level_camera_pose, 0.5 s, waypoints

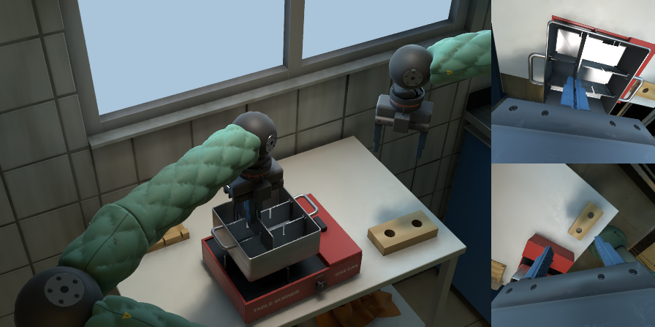R 320 922 1143, 0 100 0, 96 0 -29, 80. L 5 968 986, 0 100 0, 88 0 48, 2. Camera 1985, -1 64 77, 100 1 0
R580731536500600500596500471080 L501742497500600500588500548002

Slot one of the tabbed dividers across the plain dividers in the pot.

L501745497500600500588500548000
